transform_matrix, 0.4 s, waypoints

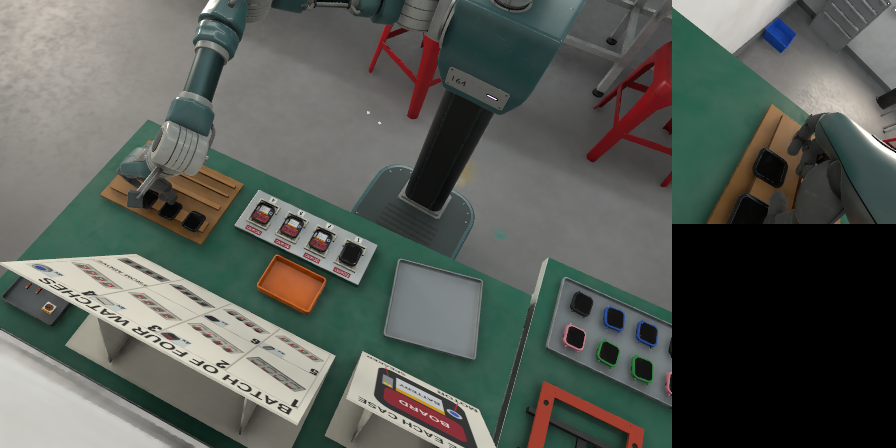R 625 -421 18, -1 0 -100, 9 -100 0, 27, tips 16 18 107, 16 76 108, 6 43 74, -10 40 66, -21 39 60. Base. Camera 892 92 827, -45 -19 -87, -53 85 9
matrix: 0.995 0.095 -0.010 0.625 0.095 -0.996 0.003 -0.421 -0.009 -0.004 -1.000 0.018; gripper: 0.027; thumb: 0.016 0.018 0.107; index: 0.016 0.076 0.108; middle: 0.006 0.043 0.074; ring: -0.010 0.040 0.066; little: -0.021 0.039 0.060
base: 0.000 0.000 0.000

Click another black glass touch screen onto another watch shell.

matrix: 0.994 0.112 -0.011 0.631 0.112 -0.994 0.009 -0.424 -0.010 -0.010 -1.000 0.011; gripper: 0.025; index: 0.016 0.075 0.108; middle: 0.006 0.043 0.072
base: 0.000 0.000 0.001
